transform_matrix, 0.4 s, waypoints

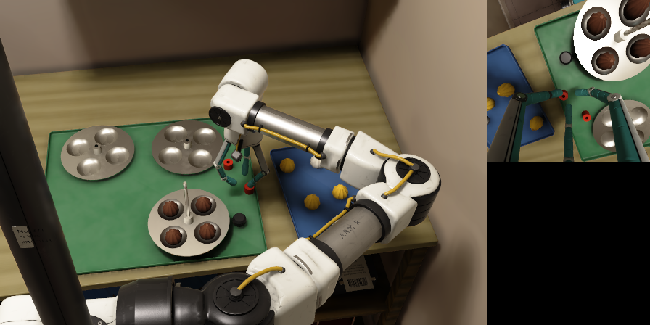R 551 -257 64, 0 0 -100, 70 71 0, 29, tips 0 -21 200, 19 10 200, -18 10 199. Base. Camera -328 -182 1164, 64 -6 -76, -8 -100 1
matrix: -0.712 0.702 -0.005 0.551 0.702 0.712 0.004 -0.257 0.006 -0.001 -1.000 0.064; gripper: 0.029; thumb: 0.000 -0.021 0.200; index: 0.019 0.010 0.200; middle: -0.018 0.010 0.199
base: 0.000 0.000 0.000

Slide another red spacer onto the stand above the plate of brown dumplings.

matrix: -0.711 0.703 0.001 0.558 0.703 0.711 -0.002 -0.273 -0.002 -0.001 -1.000 0.055; gripper: 0.030; thumb: 0.000 -0.022 0.200; middle: -0.019 0.010 0.200
